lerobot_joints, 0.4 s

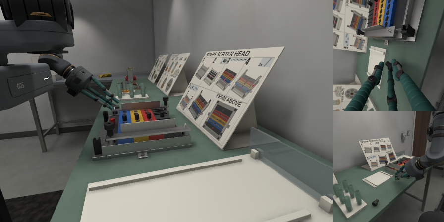R joints 1 -110 61 98 -70 71 -10, 313 333 51, 74 -10 -66, -46 -79 -40, 30. Torso joints 813. Base. Camera 373 -453 248, 21 93 -30, 97 -23 -2
{"j1.pos": 0.9, "j2.pos": -109.6, "j3.pos": 60.8, "j4.pos": 97.7, "j5.pos": -70.1, "j6.pos": 71.3, "j7.pos": -9.9, "grip.pos": 23, "t1.pos": 812.8, "forward.pos": 0.0, "left.pos": 0.0, "turn_left.pos": 0.0}

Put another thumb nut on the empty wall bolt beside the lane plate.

{"j1.pos": 14.6, "j2.pos": -117.8, "j3.pos": 39.8, "j4.pos": 110.0, "j5.pos": -59.7, "j6.pos": 65.6, "j7.pos": -3.0, "grip.pos": 20, "t1.pos": 812.8, "forward.pos": 0.0, "left.pos": -0.1, "turn_left.pos": 0.0}
